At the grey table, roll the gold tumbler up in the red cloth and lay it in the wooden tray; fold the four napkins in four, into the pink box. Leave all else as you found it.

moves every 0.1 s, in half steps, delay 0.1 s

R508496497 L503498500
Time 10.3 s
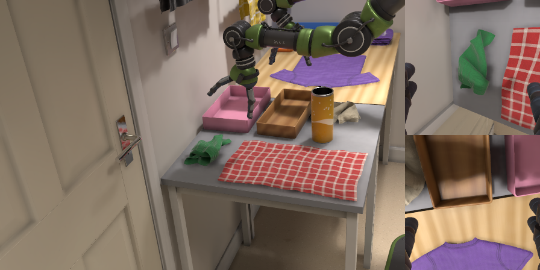C528 R561666703500600500411501546126t500425646i512574647m488574647e619579677 L500665619458588522578548459126t500575645i512426647m488426647e587603574

L506498497503498500500
L510496492506496500500
L515496487511492499500
L520494483516488501500
L526494478521484500500
L533496473527482500500
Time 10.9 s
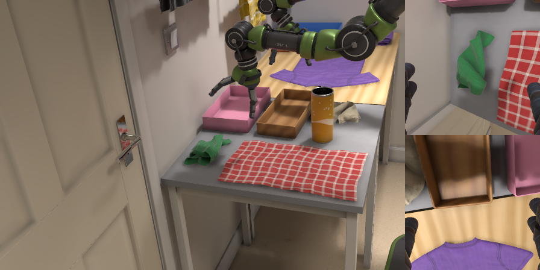C528 R561666703501600500411501546126t500425646i512574647m488574647e619579677 L502665618457587525580550465126t500575645i512426647m488426647e590607571

L537496468531480498500
L540496468532480497500
L542494468532480497500
R506496497 L545496468534480496500
L548496468534480496500
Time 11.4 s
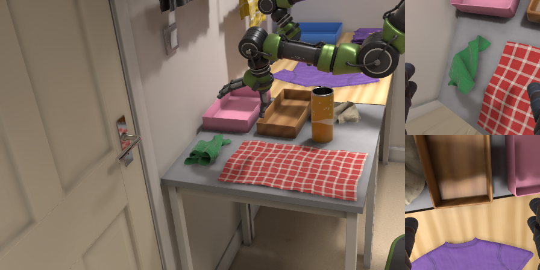C528 R561666702501600500411501546126t500425646i512574647m488574647e619579677 L509664612453580537584554489126t500575645i512426647m488426647e601616561

L549496466534480496500
L552496466535482494500
L556498465534484493500
L563498463535486491500
L568498461533486490500
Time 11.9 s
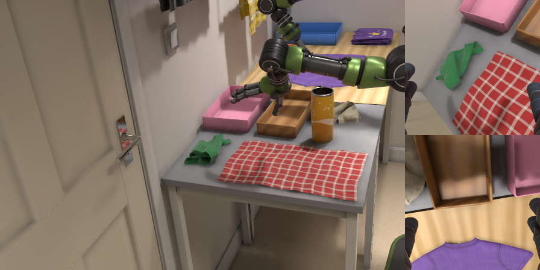C528 R561666702501600500411501546126t500425646i512574647m488574647e618577677 L520663605450571550585550516126t500575645i512426647m488426647e617624552

L573500458535488488500
L579500455536492487500
L586502453535496486500
L593502454532500483500
L599508465529504483500
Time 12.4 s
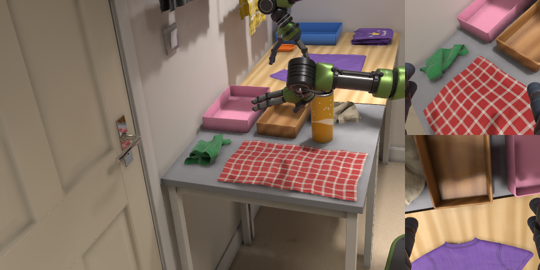C528 R561666702501600500411501546126t500425646i512574647m488574647e618577677 L536663596451560563587535534126t500575645i512426647m488426647e634628546

L603516482526508483500
L602522501526510483500
L601528514523510483500
L600530523522510485500
L599532528519512485500
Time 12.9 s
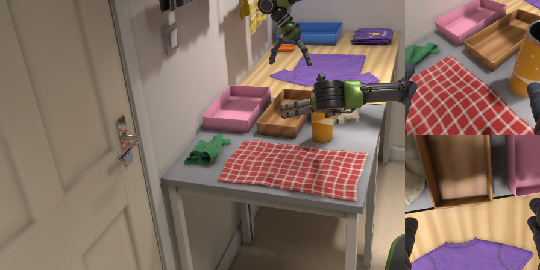C528 R561665702501600500411501546126t500425646i512574647m488574647e618577677 L558666593462551577592516535126t500575645i512426647m488426647e650628545

L591530528518512486500
L579528526515512489500
L563522520512510492500
L549516515510508492500
L532510510
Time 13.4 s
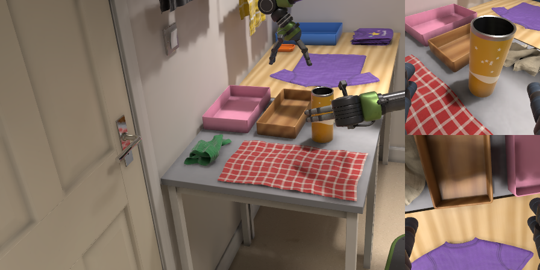C528 R561665702501600500411501546126t500425646i512574647m488574647e618577677 L578673599473544586596503529126t500575645i512426647m488426647e660627544

hold
hold
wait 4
L503498497
hold
hold
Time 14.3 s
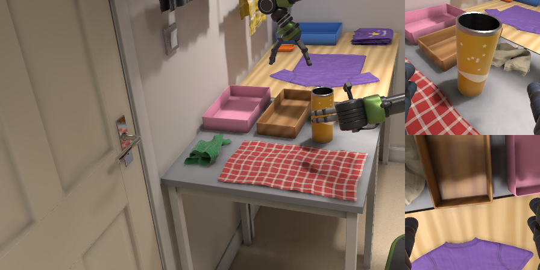C528 R561665702501600500411501546126t500425646i512574647m488574647e618577677 L581674601476542587596500527126t500575645i512426647m488426647e661626544

hold
L502502507t500495500i500505500m500505500
L499508513t500488500i500512500m500512500
L498514523t500488500i500512500m500512500
L496518529t500497501i500502501m500502501
L495524538t500487502i500509502m500509502
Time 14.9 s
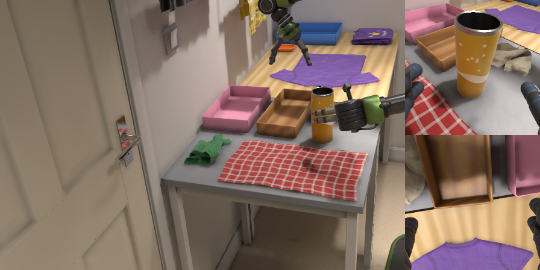C528 R561665702501600500411501546126t500425646i512574647m488574647e618577677 L581675603476542587596500527111t500565646i512436647m488436647e660626543

L494528546t500497500i500502500m500502500
L493530550t500485501i500513501m500513501
L491532551t500477500i500518501m500518501
L491532551t500501499i500499499m500499499
L491532549t500511498i500492498m500492498
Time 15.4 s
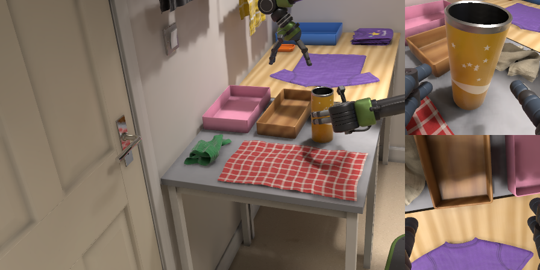C528 R561665702501600500411501546126t500425646i512574647m488574647e618577677 L579682613476542587596500527085t500550648i512447649m488447649e655627542

L492528544t500517498
L493524537
L497518530
L500512521
L501508511
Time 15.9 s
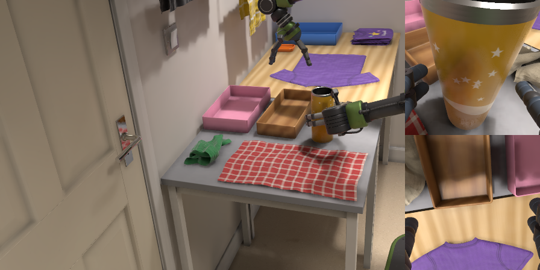C528 R561666702501600500411501546126t500425646i512574647m488574647e618577677 L577688622476542587596500527103t500561646i512440647m488440647e648628543

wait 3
Lt500497500i500504500m500504500
Lt500496500i500505500m500505500
Lt500496500i500505500m500505500
Lt500496500i500505500m500505500
Lt500496500i500505500m500505500
Lt500496500i500505500m500505500
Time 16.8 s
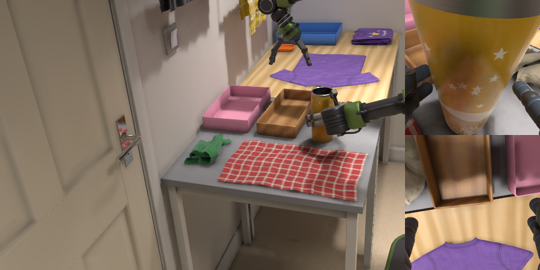C528 R561666702501600500411501546126t500425646i512574647m488574647e618577677 L577689624476542587596500527092t500556646i512447647m488447647e647628543

Lt500496500i500505500m500505500
Lt500496500i500505500m500505500
Lt500496500i500505500m500505500
Lt500496500i500505500m500505500
Lt500496500i500505500m500505500
Lt500496500i500505500m500505500
Lt500496500i500505500m500505500
Lt500495500i500505500m500505500
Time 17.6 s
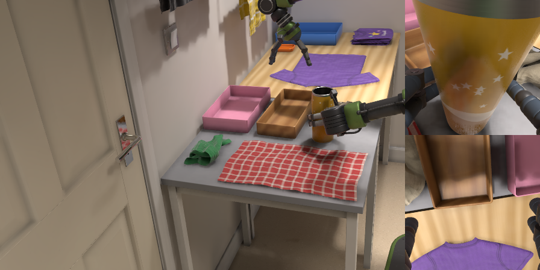C528 R561665702501600500411501546126t500425646i512574647m488574647e618577677 L577689624476542587596500527074t500547646i512456646m488456646e647628543

Lt500495500i500505500m500505500
Lt500495500i500505500m500505500
Li500503500m500503500
Lt500486498i500510499m500510499
Lt500477496i500517498m500517498
Lt500475495i500519497m500519497
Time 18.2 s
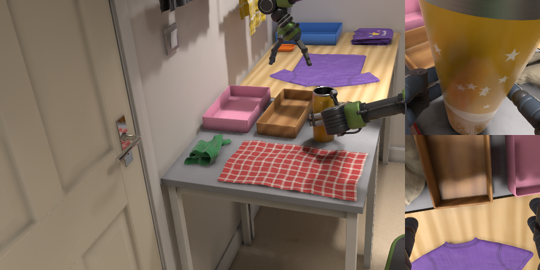C528 R561666702501600500411501546126t500425646i512574647m488574647e618577677 L577689624476542587596500527065t500543645i512460647m488460647e647628543

Lt500474494i500521496m500522496
Lt500475495
Li500522496
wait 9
L500486497501498496500
L497472494501494493500
L494454489501490487500
L492446485501486484500
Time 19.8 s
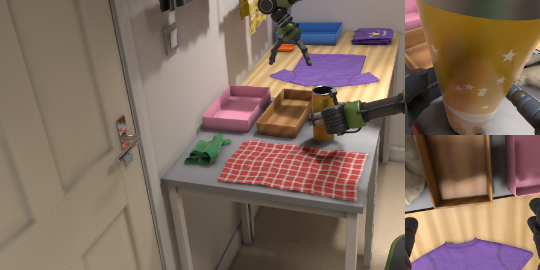C528 R561666702501600500411501546126t500425646i512574647m488574647e618577677 L576687624475543587596498528064t500541645i512460647m488460647e647628543

L489454479500480479500
L485468475500476476500
L483482474500474473500
L482488473501474472500
L480490474501474472500
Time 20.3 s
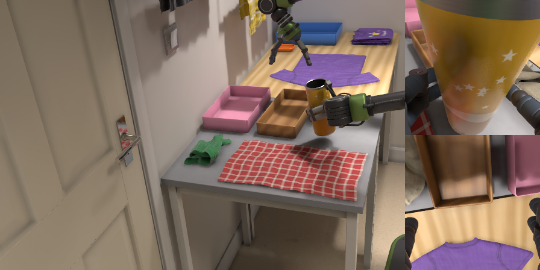C528 R561665702501600500411501546126t500425646i512574647m488574647e618577677 L573679619470547583589483542064t500541645i512460647m488460647e653627542

L482490475501472472500
L483490474501472472500
L485490475500472470500
L483492474500474470500
L482492475499474472500
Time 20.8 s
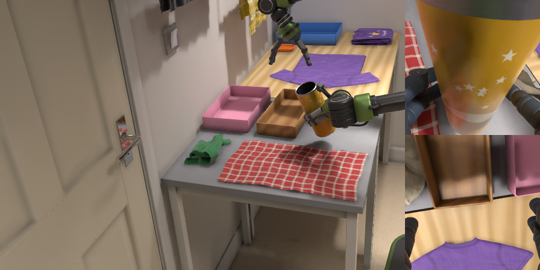C528 R561665702501600500411501546126t500425646i512574647m488574647e618577677 L569678613465554576573464559064t500541645i512460647m488460647e656627542

L482494475500474473500
L482494475500472473500
L482494475500474470500
L483494474500474470500
L482494475500474470500
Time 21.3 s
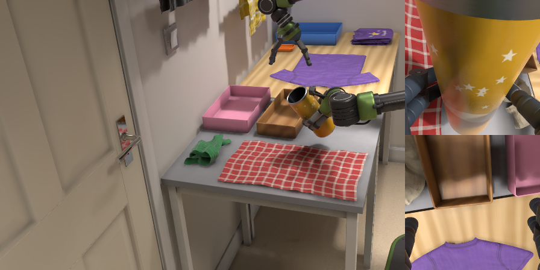C528 R561666702501600500411501546126t500425646i512574647m488574647e618577677 L564677608463563569550451571064t500541645i512460647m488460647e658627542

L482496475499472472500
L482496475499474472500
L482496475499474472500
L482496475499474472500
L482496475499472472500
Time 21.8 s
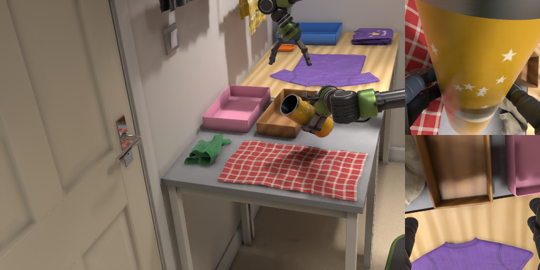C528 R561665702501600500411501546126t500425646i512574647m488574647e618577677 L560677602466571561522443579064t500541645i512460647m488460647e659627542

L483498477499472472500
L482498475499474472500
L482500475499474472500
L482502475499474472500
L483504477500472470500
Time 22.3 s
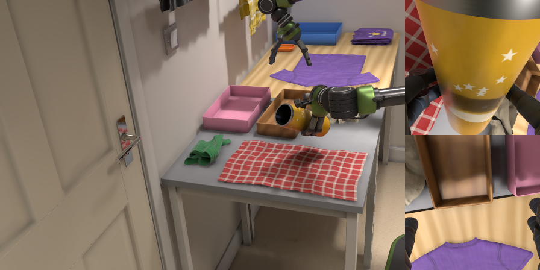C528 R561665702501600500411501546126t500425646i512574647m488574647e618577677 L556677597471579554492442581064t500541645i512460647m488460647e658627543

L482504478500472470500
L482506478500472473500
L482508478500474473500
L483510477499474472500
L482510478499474472500
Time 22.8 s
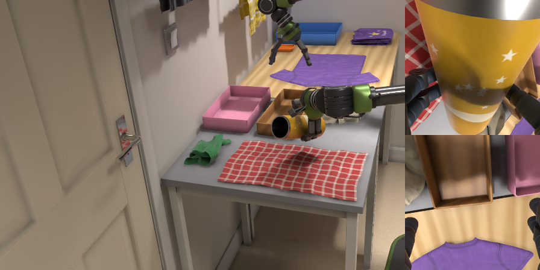C528 R561665702501600500411501546126t500425646i512574647m488574647e618577677 L551679592478585549463447576064t500541645i512460647m488460647e655627544

L483512480499472472500
L485514481499472472500
L486514479499472472500
L488516481500474470500
L488520481500474470500
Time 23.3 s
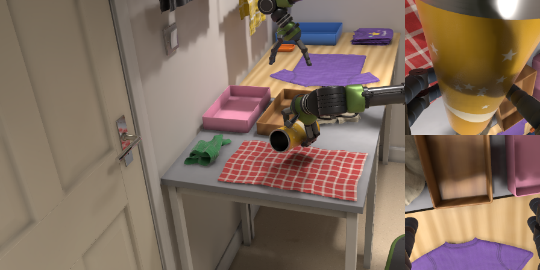C528 R561666702501600500411501546126t500425646i512574647m488574647e618577677 L548682587488589545437458566064t500541645i512460647m488460647e651628544

L486522482499474472500
L489524482499474472500
L491526483500474473500
L494532486500476476500
L495540490500480479500
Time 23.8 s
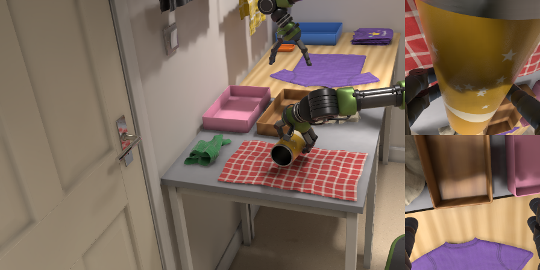C528 R561666702501600500411501546126t500425646i512574647m488574647e618577677 L545688583500590544418475551064t500541645i512460647m488460647e645628544

L498540493499484483500
L500532494498488487500
L503518497
L501506499
hold
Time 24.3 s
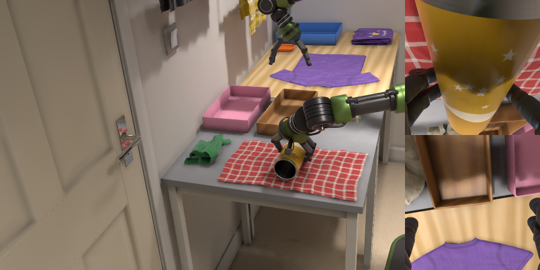C528 R561666702501600500411501546126t500425646i512574647m488574647e618577677 L544696582506590544410486541064t500541645i512460647m488460647e641628545

hold
L501498499
L501502499
L501506499
L503510500
L503512500
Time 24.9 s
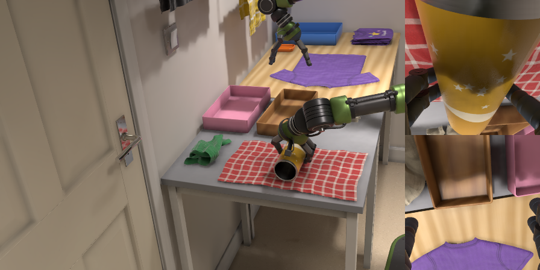C528 R561666702501600500411501546126t500425646i512574647m488574647e618577677 L544697582506590544410486541064t500541645i512460647m488460647e641628545

L503512500
L501510499
L501510499
L503510500
L503512500
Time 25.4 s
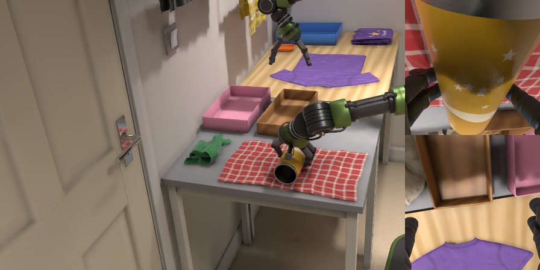C528 R561666702501600500411501546126t500425646i512574647m488574647e618577677 L544700582506590544410486541064t500541645i512460647m488460647e640628545

L503496500
L503496500
hold
hold
hold
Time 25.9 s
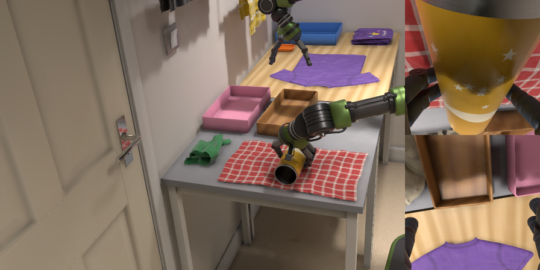C528 R561666702501600500411501546126t500425646i512574647m488574647e618577677 L544701582506590544410486541064t500541645i512460647m488460646e640628545

hold
L503498500t500479497i500519497m500519497
Lt500491499i500508499m500508499
L503498500501498499500t500501500i500499500m500499500
Lt500502500i500498500m500498500
Lt500503500i500497500m500497500
L501500499500500500500t500503500i500496500m500496500
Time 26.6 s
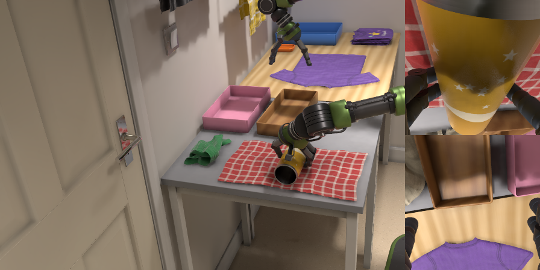C528 R561666702501600500411501546126t500425646i512574647m488574647e618577677 L544700582506590544409486540068t500544645i512459647m488458647e640628545

Lt500510500i500490500m500490500
Lt500514500i500485500m500485500
L503498500
Lt500507500
hold
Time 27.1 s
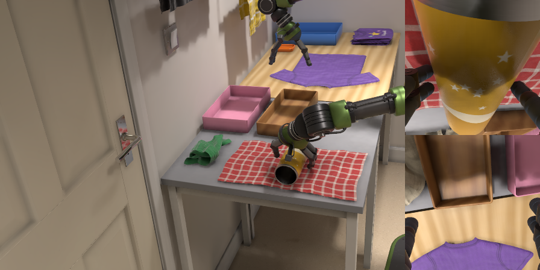C528 R561666702501600500411501546126t500425646i512574647m488574647e618577677 L544701582506590544409486540094t500557645i512445647m488445647e640628545

hold
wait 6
R504498501501504501500t500506500i500494500m500494500 L500492497
R503500503506508503500t500512500i500488500m500488500 L498486496
R503502506510512504500i500489500m500489500 L498478493
R503504506510512504500t500511499i500490499m500490499 L498472490
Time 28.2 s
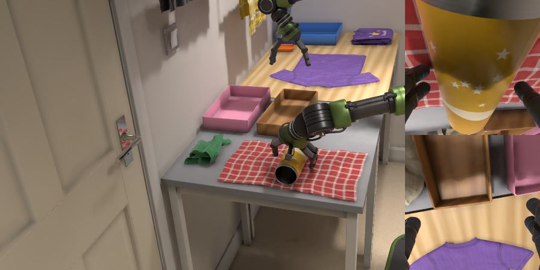C528 R561666703500600501412500548120t500431646i512568647m488568647e619578677 L544700581506590544409486540099t500559645i512443647m488442647e640628545

R503504506510514504500t500511499i500489499m500489499 L498464487
R502502504t500511500i500489500m500489500 L498460485
R501500501503506503500t500512500i500488500m500488500 L498470487
R503498500501502501500t500513500i500487500m500487500 L500484494
R504498498t500512500i500488500m500488500
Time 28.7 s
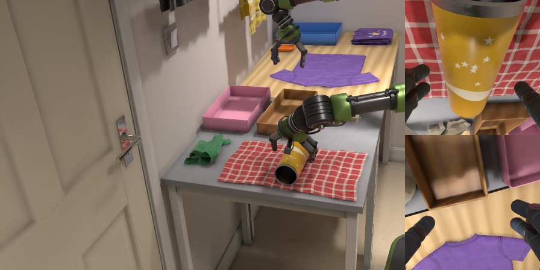C528 R560667704498600507417495555086t500448645i512551647m488551647e622583676 L543693579506590544409486540099t500559645i512443647m488442647e641628545

Rt500504500i500497500m500497500
Rt500513499i500490500m500490500
Rt500502500i500498500m500498500
Rt500514498i500489499m500489499
Rt500498500i500501500m500501500
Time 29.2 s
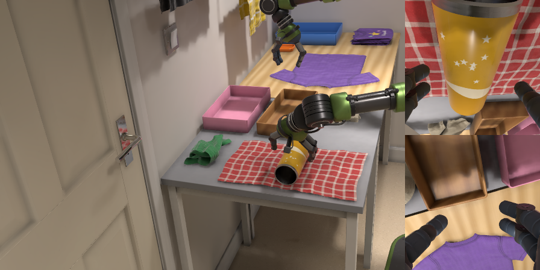C528 R560667704498600507417494555057t500463645i512538647m488538647e622584675 L543692579506590544409486540099t500559645i512443647m488442647e641628545

Ri500501500m500501500 B499501500
Rt500494501 B497503500
B496504500
B495505500
B494506500
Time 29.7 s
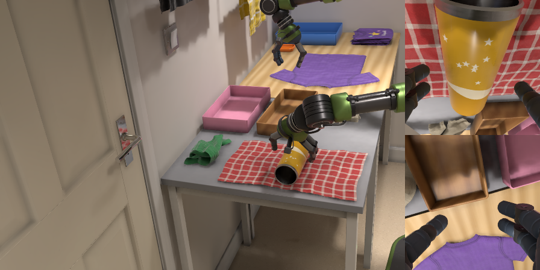C528 R560667703498600507417494555059t500461645i512538646m488538646e623584674 L543692578506590544409486540099t500559645i512443647m488442647e641628543

B493507500
B493507500
B493507500
B493507500
B493507500
